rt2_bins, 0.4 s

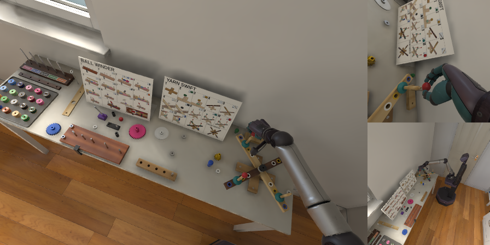R 690 270 221, 30 -25 -92, 63 77 0, 18, tips 15 31 124, 23 65 125, 6 64 125, -10 42 56, -22 42 51. Base. Camera 119 525 1058, 50 10 -86, 35 -93 10

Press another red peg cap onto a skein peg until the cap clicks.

0 134 124 132 158 163 116 245 128 128 128 128 128 128 128 128 128 128 128 128 128 128 128 128 128 128
